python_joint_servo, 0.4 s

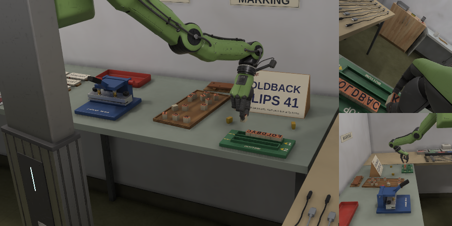R joints 36 22 37 -109 152, 428 -421 101, -1 -2 -100, -99 -16 1, 8, tips 16 32 124, 16 64 125, 6 45 63, -10 43 56. Torso joints 889. Base. Camera -916 -1223 813, 70 59 -41, 62 -78 -6
arm.servo_j([0.627, 0.377, 0.640, -1.896, 2.662])
arm.gripper.move(0.008)
arm.move_thumb(0.016, 0.032, 0.124)
arm.move_index(0.016, 0.064, 0.125)
arm.move_middle(0.006, 0.045, 0.063)
arm.move_ring(-0.010, 0.043, 0.056)
torso.move(0.889)
base.move(0.000, 0.000, 0.000)

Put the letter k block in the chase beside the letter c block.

arm.servo_j([0.615, 0.381, 0.689, -1.935, 2.659])
arm.gripper.move(0.000)
arm.move_thumb(0.017, 0.042, 0.121)
arm.move_index(0.016, 0.053, 0.122)
arm.move_ring(-0.010, 0.044, 0.056)
torso.move(0.851)
